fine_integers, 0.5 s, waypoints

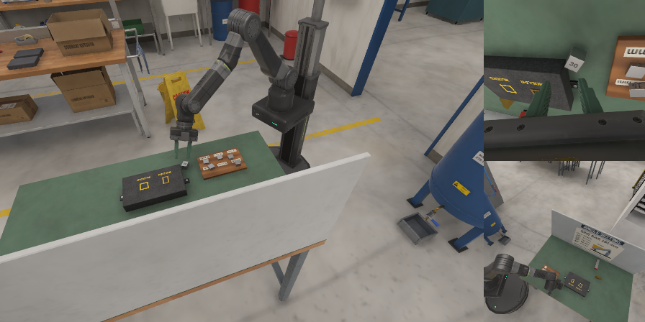R 741 -4 74, 46 24 -85, -82 50 -29, 39. Base. Camera 1087 706 816, -49 -49 -72, -70 71 -1
74090,-412,7359,-13514,22173,-410,3900,0,0,0

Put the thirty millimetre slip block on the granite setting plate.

72142,-1562,5529,-7420,23504,2745,3900,2,-25,2
